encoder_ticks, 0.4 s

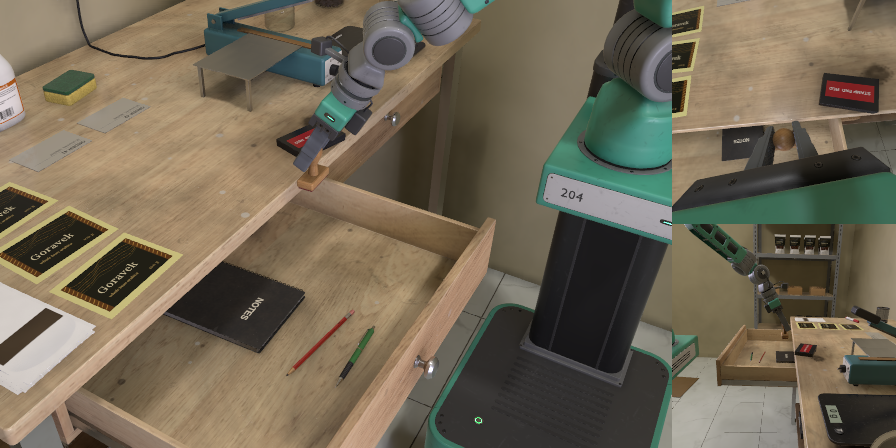R joints 46 -1 37 94 19 25 25, 355 -448 219, 6 -48 -87, -99 -13 0, 30. Torso joints 530. Camera 1198 92 829, -69 -40 -60, -50 86 1
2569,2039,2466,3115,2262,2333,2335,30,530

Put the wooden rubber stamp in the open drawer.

2463,2078,2533,3147,2310,2244,2498,0,530
